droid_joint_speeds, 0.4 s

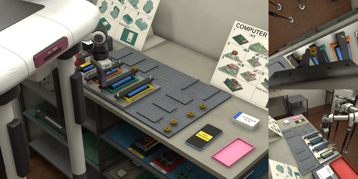R joints -75 100 95 137 87 80 148, 566 42 922, 0 0 -100, 49 87 0, 23. Torso joints 672. Base. Camera -774 -891 1929, 73 42 -54, 49 -87 -2

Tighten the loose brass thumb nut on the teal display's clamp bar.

[0.00, -0.01, 0.00, 0.00, 0.00, 0.01, 0.54, 0.65, 0.000, 0.000, 0.000, 0.000]
